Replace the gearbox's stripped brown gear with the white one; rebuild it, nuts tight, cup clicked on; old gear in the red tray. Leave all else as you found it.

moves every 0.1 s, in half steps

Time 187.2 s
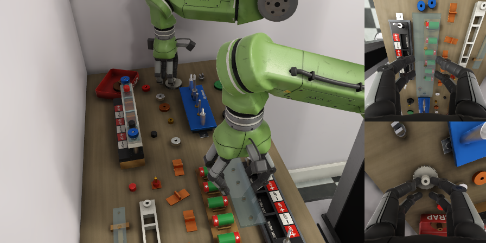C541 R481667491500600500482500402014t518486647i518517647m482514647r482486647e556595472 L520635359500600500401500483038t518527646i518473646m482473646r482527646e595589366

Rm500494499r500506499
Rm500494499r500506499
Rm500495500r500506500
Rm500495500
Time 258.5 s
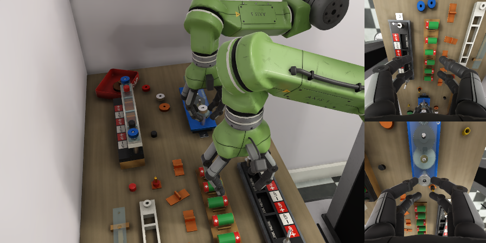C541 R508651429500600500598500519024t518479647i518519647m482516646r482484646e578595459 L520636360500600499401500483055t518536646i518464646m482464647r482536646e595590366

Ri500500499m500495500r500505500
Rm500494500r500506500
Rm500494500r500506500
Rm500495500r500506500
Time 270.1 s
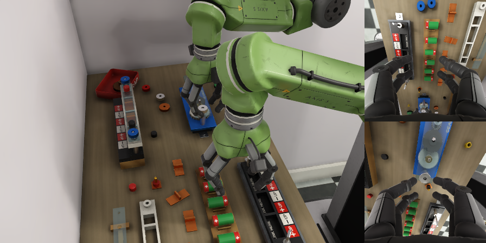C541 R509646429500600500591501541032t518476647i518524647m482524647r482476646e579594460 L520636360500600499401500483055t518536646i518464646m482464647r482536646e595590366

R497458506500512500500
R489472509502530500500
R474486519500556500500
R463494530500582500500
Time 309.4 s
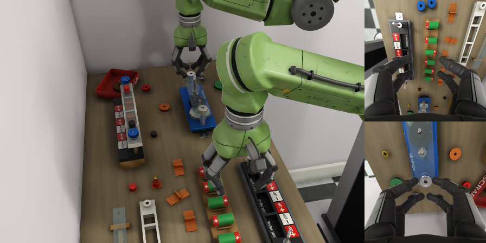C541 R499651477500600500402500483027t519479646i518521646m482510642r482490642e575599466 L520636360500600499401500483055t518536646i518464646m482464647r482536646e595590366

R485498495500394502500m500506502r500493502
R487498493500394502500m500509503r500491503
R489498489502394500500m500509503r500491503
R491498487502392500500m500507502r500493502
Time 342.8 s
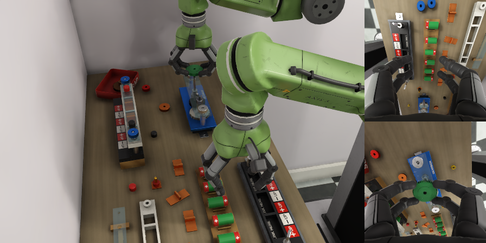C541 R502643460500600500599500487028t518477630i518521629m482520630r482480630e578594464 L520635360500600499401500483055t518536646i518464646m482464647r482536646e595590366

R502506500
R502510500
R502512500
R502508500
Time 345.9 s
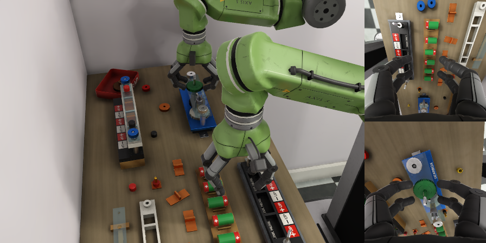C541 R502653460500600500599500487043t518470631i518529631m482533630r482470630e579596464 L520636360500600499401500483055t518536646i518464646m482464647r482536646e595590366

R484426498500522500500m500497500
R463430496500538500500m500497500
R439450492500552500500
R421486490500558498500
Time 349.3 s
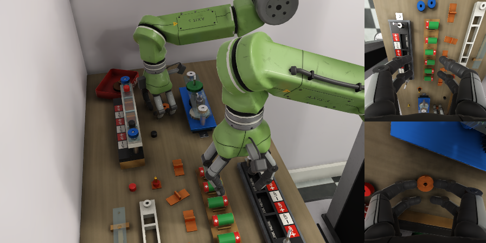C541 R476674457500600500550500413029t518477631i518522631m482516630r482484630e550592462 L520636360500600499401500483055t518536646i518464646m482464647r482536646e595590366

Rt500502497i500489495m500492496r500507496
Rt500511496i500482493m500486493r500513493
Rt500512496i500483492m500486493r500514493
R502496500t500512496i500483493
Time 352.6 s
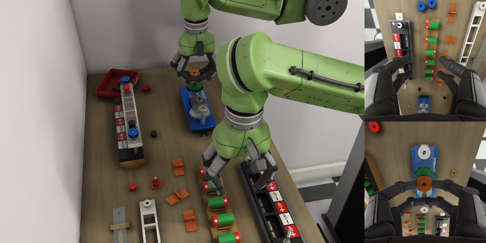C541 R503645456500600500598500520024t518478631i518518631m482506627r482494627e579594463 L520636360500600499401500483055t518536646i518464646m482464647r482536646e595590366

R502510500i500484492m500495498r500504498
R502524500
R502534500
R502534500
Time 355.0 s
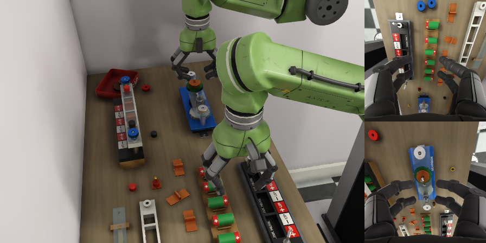C541 R504640456499600500600501503039t519472630i518528631m482527630r482473630e580594463 L520636360500600499401500483055t518536646i518464646m482464647r482536646e595590366

R535442505500590500500
R555484507500602498500
R571530511500606498500
R574572515500608498500
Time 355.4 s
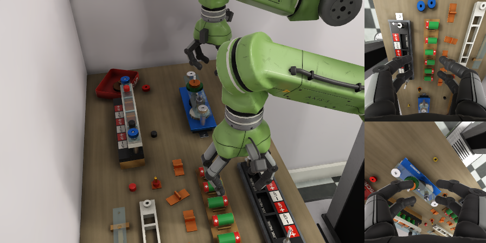C541 R516640458500600500578500437039t519472630i518528631m482527630r482473630e588595464 L520636360500600499401500483055t518536646i518464646m482464647r482536646e595590366

R564600516500608498500
R546606514500598500500
R527600511500584500500
R511580509500558500500
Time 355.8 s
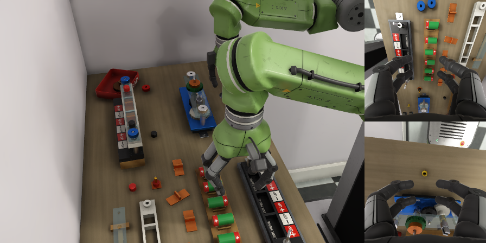C541 R524661460500600500524500403039t519472630i518528631m482527630r482473630e600600465 L520635360500600499401500483055t518536646i518464646m482464647r482536646e595590366

R505560506500528500500
R502536502500508502500
R504516500
hold
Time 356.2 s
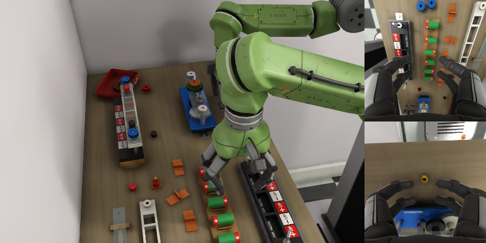C541 R524668461500600500517500401039t519472630i518528631m482527630r482473630e601601465 L520636360500600499401500483055t518536646i518464646m482464647r482536646e595590366

hold
hold
hold
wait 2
R500508502t500505500i500495499m500495500r500505500
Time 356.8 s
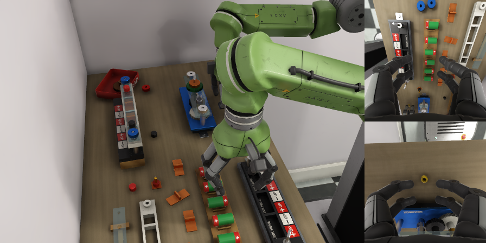C541 R524667461500600500517500401039t519472630i518528631m482527630r482473630e601600465 L520636360500600499401500483055t518536646i518464646m482464647r482536646e595590366

R500516502
R500520502t500505500i500495499m500495500
R500520500i500496500m500497500r500503500
R500518500m500498500
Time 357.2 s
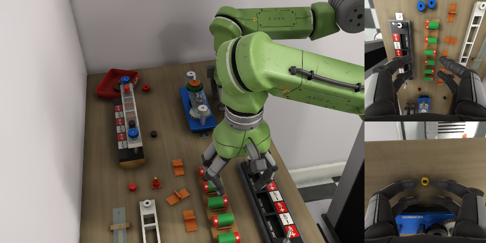C541 R523671461500600500517500401029t519478630i518522630m482522630r482478630e600601465 L520635360500600499401500483055t518536646i518464646m482464647r482536646e595590366

R502516500t500498500i500499500
Rt500502498i500494497m500493497r500507497
R504502500t499500500i500498500m500498500r500501500
Rt500505499i500493498m500494498r500506498
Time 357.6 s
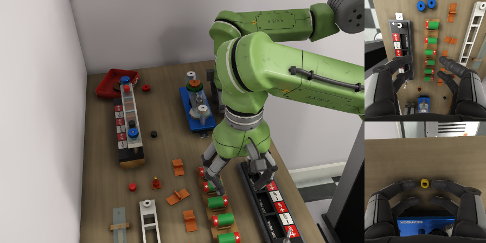C541 R523674461500600500517500401023t519479629i518518629m482518629r482482629e600601465 L520636360500600499401500483055t518536646i518464646m482464647r482536646e595590366

R502500500t500500501i500503502m500503502r500497502
Rt500502501i500499501m500499501r500501501
Rt500504501i500497502m500497502r500503502
hold
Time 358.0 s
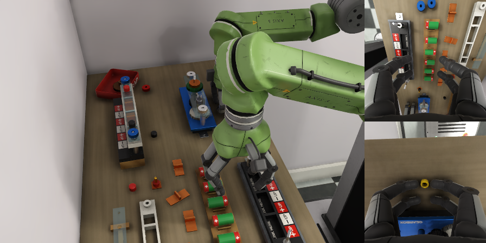C541 R523674461500600500517500401017t518482630i518516631m482516631r482484631e600601465 L520635360500600499401500483055t518536646i518464646m482464647r482536646e595590366

Rt500505500i500495500m500495500r500505500
Rt500504500i500495500m500495500r500505500
Rt500504500i500495500m500495500r500505500
Rt500498500i500501500m500495500r500505500
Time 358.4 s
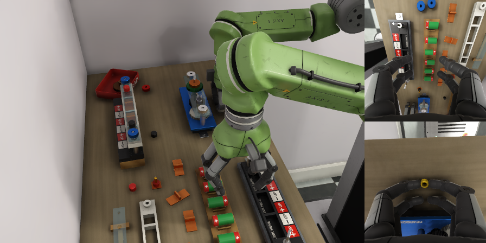C541 R523673461500600500517500401010t518486631i518512631m482511631r482489631e600601465 L520636360500600499401500483055t518536646i518464646m482464647r482536646e595590366

Rt500498500i500501500m500495500r500505500
Rm500495500r500505500
Rt500502499i500498499m500499499r500501499
Rt500506497i500492496m500495496r500505496
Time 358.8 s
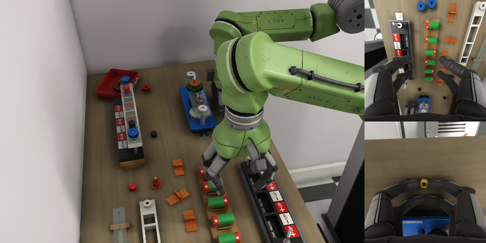C541 R523674461500600500517500401011t518485630i518513630m482507630r482493630e600601465 L520636360500600499401500483055t518536646i518464646m482464647r482536646e595590366

Rt500509496i500488494m500490493r500510493
R502496500t500509496i500487493m500489493r500511493
R502486500
R502474500
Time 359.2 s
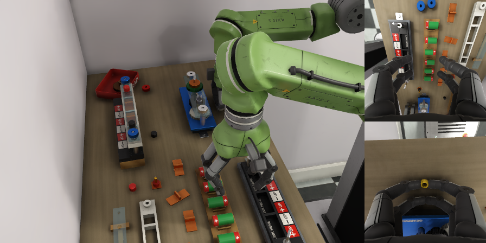C541 R523672461500600500517500401008t518487630i518511630m482506629r482494629e600601465 L520636360500600499401500483055t518536646i518464646m482464647r482536646e595590366

R502460502
R500446500500496500500
R498430496500476500500
R493418491500450500500
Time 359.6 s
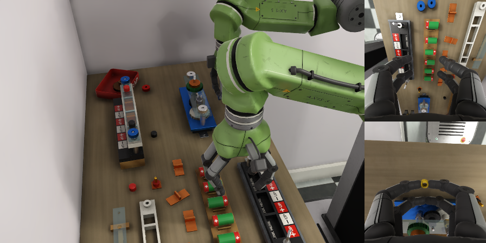C541 R523660461499600500528500404008t518487630i518511630m482506629r482494629e601600465 L520635360500600499401500483055t518536646i518464646m482464647r482536646e595590366

R483406488500426500500
R468400485500410498500
R450404485500404498500
R436418484500402500500
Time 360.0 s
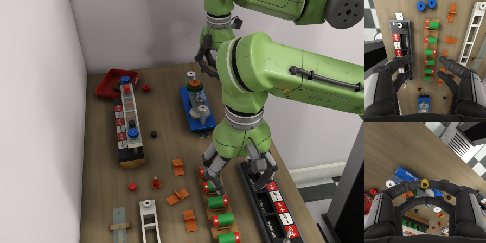C541 R515641458500600500578500438008t518487630i518511630m482506629r482494629e592598464 L520635360500600499401500483055t518536646i518464646m482464647r482536646e595590366

R430446487500400500500
R433474491500402500500
R453506495500416500500
R474528497500434502500
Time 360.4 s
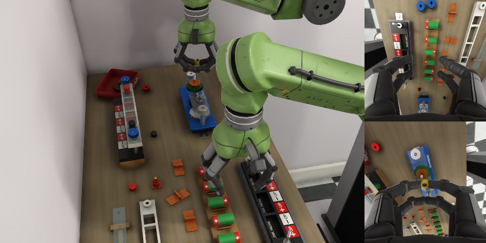C541 R503638456501600500600499496008t518487630i518511630m482506629r482494629e578594463 L519636360500600499401500483055t518536646i518464646m482464647r482536646e595590366

R492536499500460502500
R500526500
R504514500
R502504500
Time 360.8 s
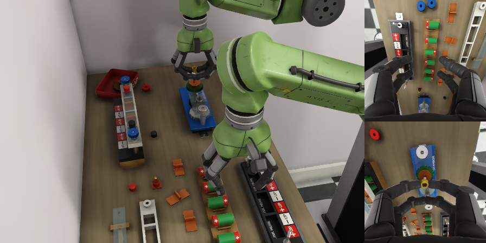C541 R503642455500600500600500508008t518487630i518511630m482506629r482494629e578595463 L520635360500600499401500483055t518536646i518464646m482464647r482536646e595590366

hold
hold
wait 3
R504502500
R504508500
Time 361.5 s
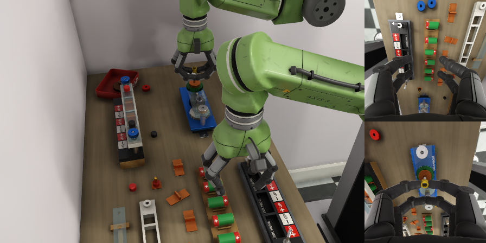C541 R503643455500600500600500508008t518487630i518511630m482506629r482494629e578595463 L520635360500600499401500483055t518536646i518464646m482464647r482536646e595590366

R502512500
R502512500
hold
R502502500
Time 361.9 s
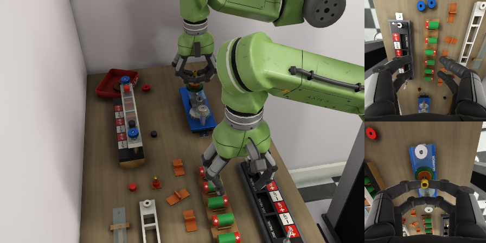C541 R503645455500600500600500508008t518487630i518511630m482506629r482494629e578596463 L520636360500600499401500483055t518536646i518464646m482464647r482536646e595590366

hold
hold
R502506500
R502514500
R502522500
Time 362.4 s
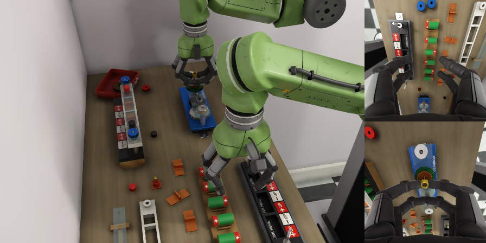C541 R503647455500600500600500508008t518487630i518511630m482506629r482494629e579596463 L520635360500600499401500483055t518536646i518464646m482464647r482536646e595590366

R502524500
R502520500
R502512500
hold
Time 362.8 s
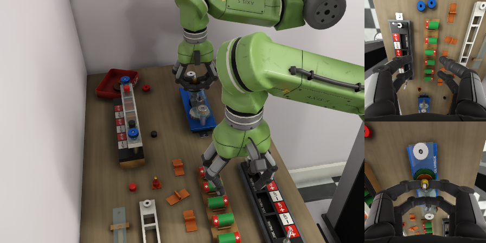C541 R503651455500600500600500508008t518487630i518511630m482506629r482494629e579597463 L520635360500600499401500483055t518536646i518464646m482464647r482536646e595590366

R502500500
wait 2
Rt500504498i500493497m500494497r500505497
Rt500501500i500499500m500499500r500501500
Rt500499500i500501500m500501500r500499500
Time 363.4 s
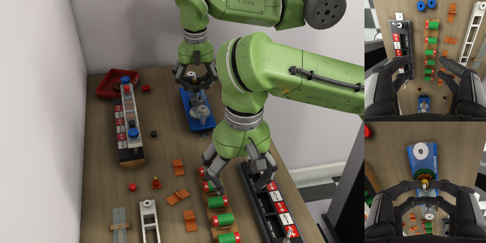C541 R503651455500600500600500508009t518487630i518512630m482506629r482494629e579597463 L520635360500600499401500483055t518536646i518464646m482464647r482536646e595590366

Rt500498500i500502500m500502500r500498500
Rt500498500i500502500m500502500r500498500
Rt500497500i500503500m500503500r500497500
Rt500491501i500509500m500512501r500488501
Rt500486500i500514500m500515501r500485501
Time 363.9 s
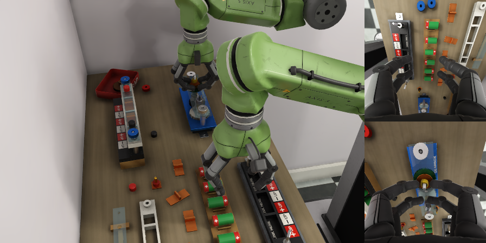C541 R503651455500600500600500508022t518480630i518518630m482514630r482486630e579597463 L520635360500600499401500483055t518536646i518464646m482464647r482536646e595590366

Rt500487500
Rt500493500i500505500
Rt500502500i500499500m500503500r500497500
Rt500505500
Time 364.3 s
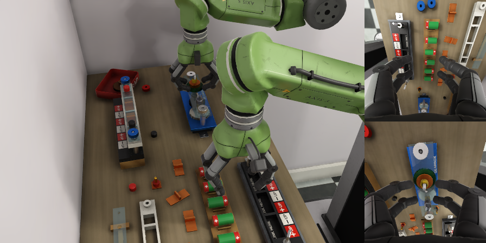C541 R503651455500600500600500508037t518472631i518525630m482523630r482477630e579597463 L520636360500600499401500483055t518536646i518464646m482464647r482536646e595590366

hold
hold
R502488500t500501500
R502470500
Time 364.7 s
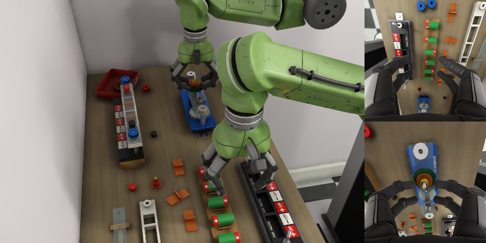C541 R503649455500600500600500508032t518476630i518524630m482524630r482476630e579597463 L520635360500600499401500483055t518536646i518464646m482464647r482536646e595590366

R502450502
R502436502
R493442507500488500500
R480464518500466498500
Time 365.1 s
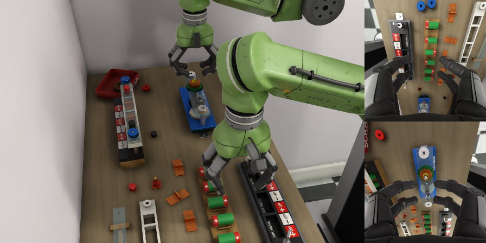C541 R502638456499600500599501514032t518476630i518524630m482524630r482476630e577594463 L520635360500600499401500483055t518536646i518464646m482464647r482536646e595590366

R457492536502442498500
R431516553502422500500
R414536567500410502500
R409550573500408502500
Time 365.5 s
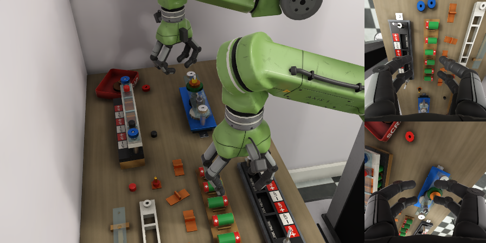C541 R487643467501600500577500564032t518476630i518524630m482524630r482476630e565591464 L520636360500600499401500483055t518536646i518464646m482464647r482536646e595590366

R411562573500408502500
R414574571500408502500
R429582559500414502500
R452584543500426504500
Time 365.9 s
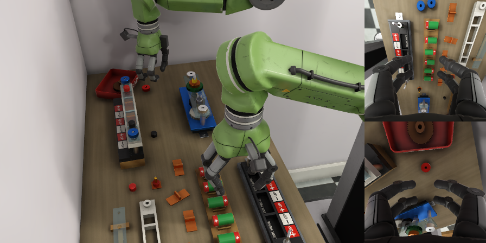C541 R471658481502600500525500597032t518476630i518524630m482524630r482476630e547586470 L520635360500600499401500483055t518536646i518464646m482464647r482536646e595590366

R476570524500450504500
R493548511500476504500
R500524502
hold
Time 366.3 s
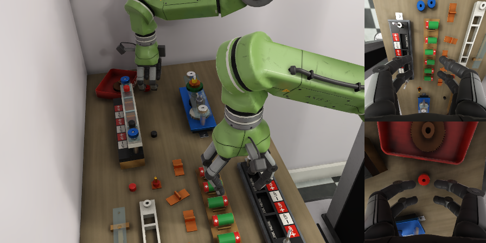C541 R468667483501600500509500600032t518476630i518524630m482524630r482476630e542585471 L520635360500600499401500483055t518536646i518464646m482464647r482536646e595590366

R502500498
hold
hold
hold
hold
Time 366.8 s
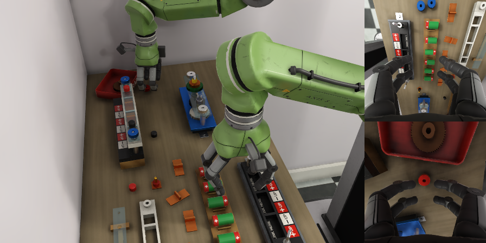C541 R468667483500600500509500600032t518476630i518524630m482524630r482476630e542585471 L520636360500600499401500483055t518536646i518464646m482464647r482536646e595590366

hold
R504506498
R504516496
R504526496
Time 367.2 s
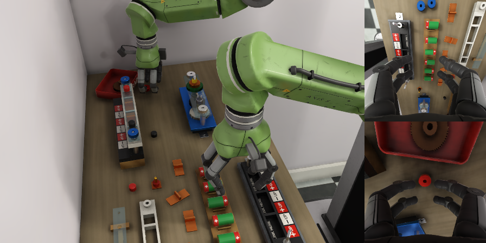C541 R469670482500600500509500600032t518476630i518524630m482524630r482476630e542585471 L520635360500600499401500483055t518536646i518464646m482464647r482536646e595590366

R500526500
R502516500
R502504500
hold
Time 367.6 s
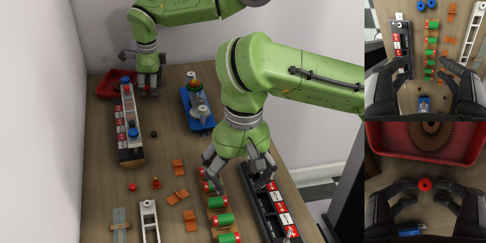C541 R469673482500600500509500600032t518476630i518524630m482524630r482476630e541585471 L520636360500600499401500483055t518536646i518464646m482464647r482536646e595590366

hold
hold
hold
Rt500506500i500495500m500495500r500505500
Rt500511500i500489500m500490500r500510500
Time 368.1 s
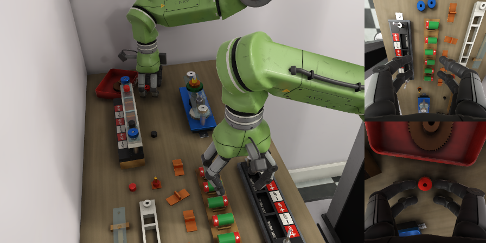C541 R469673482500600500509500600030t518477630i518523630m482523630r482477630e541585471 L520635360500600499401500483055t518536646i518464646m482464647r482536646e595590366

Rt500501499i500497499m500497499r500503499
Rt500498500i500499500m500499500r500501500
Rt500496500i500501500m500496500r500504500
Rt500501499i500496499m500496499r500504499
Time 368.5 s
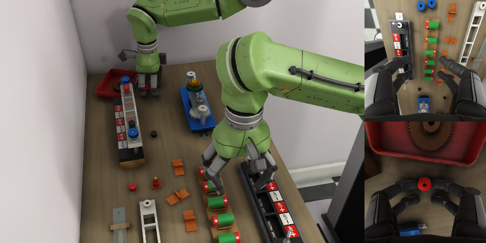C541 R469673482500600500509500600024t518479630i518519630m482518630r482482630e541585471 L520635360500600499401500483055t518536646i518464646m482464647r482536646e595590366

Rt500504498i500492497m500493497r500507497
Rt500506500i500496500m500498500r500502500
Rt500501501i500500501m500500501r500500501
Rt500503499i500497499m500498500r500502500
